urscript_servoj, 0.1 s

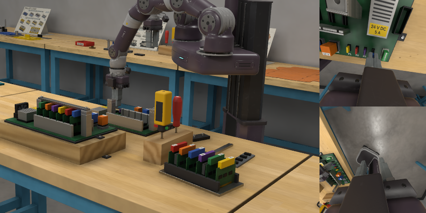R joints 72 -2 39 108 0 35 -23, 156 -477 1128, 0 0 -100, -75 -66 0, 40. L joints -51 64 20 64 0 32 93, 361 -186 911, 0 0 -100, 66 -75 0, 4. Torso joints 869. Base. Camera 624 1849 1415, -21 -95 -24, -98 21 4
servoj([1.2505, -0.0303, 0.6846, 1.8806, 0.0056, 0.6068, -0.4078]) # right
rq_move(147) # right
servoj([-0.8935, 1.1102, 0.3511, 1.1150, -0.0032, 0.5626, 1.6183]) # left
rq_move(244) # left
set_torso([0.869])
set_base([0.000, 0.000, 0.0000])

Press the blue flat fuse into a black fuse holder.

servoj([-0.8920, 1.1293, 0.3511, 1.1024, -0.0033, 0.5553, 1.6178]) # left
rq_move(255) # left
set_base([0.000, 0.000, -0.0003])
